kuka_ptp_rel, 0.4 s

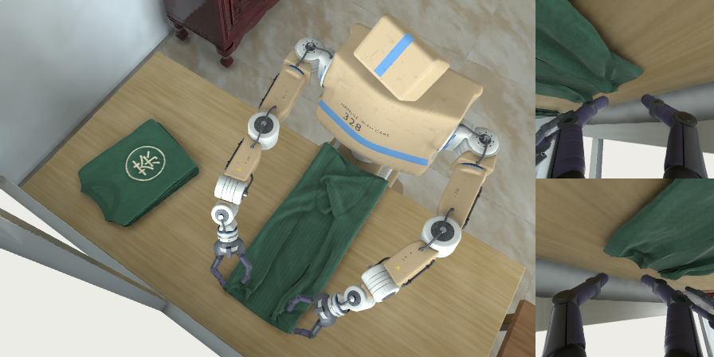R joints 90 0 -94 16 -41 20 -14, 706 -106 848, 55 47 -69, -64 77 0, 47, tips 0 -32 146, 0 32 147. L joints 93 11 -103 40 -34 14 0, 694 112 847, 55 -47 -69, 64 77 -1, 48, tips 0 33 146, 0 -32 147. Torso joints 384. Base. Camera 818 90 2117, -33 -22 -92, -57 82 1

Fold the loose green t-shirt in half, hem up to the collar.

R: PTP_REL {A1 -1.81, A2 -1.11, A3 -2.72, A4 -0.90, A5 3.06, A6 1.05, A7 2.05}
R: GRIP(50.6)
R: SET_thumb({thumb_x 0.0, thumb_y -0.9, thumb_z 0.0})
R: SET_index({index_x 0.0, index_y 1.4, index_z 0.0})
L: PTP_REL {A1 -1.96, A2 -1.87, A3 -0.29, A4 -2.11, A5 1.46, A6 -0.36, A7 -0.27}
L: GRIP(50.5)
L: SET_thumb({thumb_x 0.0, thumb_y 0.9, thumb_z 0.0})
L: SET_index({index_x 0.0, index_y -0.9, index_z 0.0})
